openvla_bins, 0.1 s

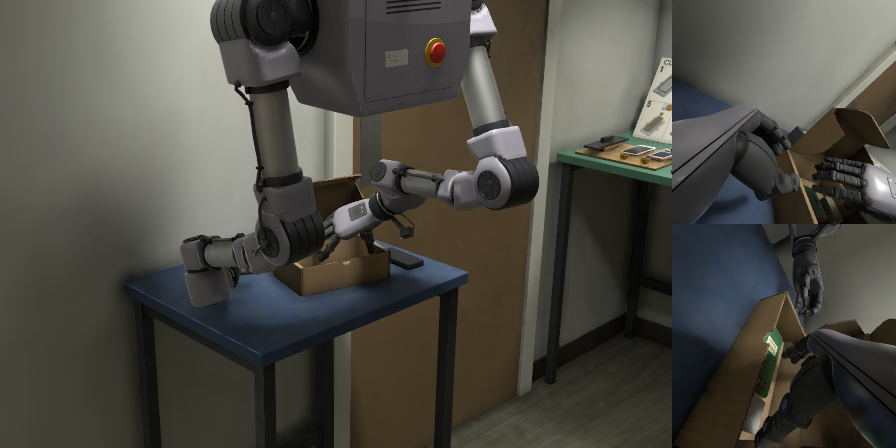R 21 61 2094, -15 60 79, -97 6 -24, 96, tips 15 -12 123, 26 103 125, 5 106 125, -16 107 121, -39 99 105. L -146 63 1997, 80 -4 60, 57 32 -75, 35, tips 15 -22 124, 23 -72 126, 5 -72 125, -13 -72 122, -33 -72 110. Base. Camera 796, 0 -95 -33

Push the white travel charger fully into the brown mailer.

128 131 131 128 128 128 255 128 128 128 128 128 128 128 128 128 128 128 128 128 128 128 131 131 136 134 125 131 91 128 128 128 128 128 128 128 128 128 128 128 128 128 128 128 128 128 128
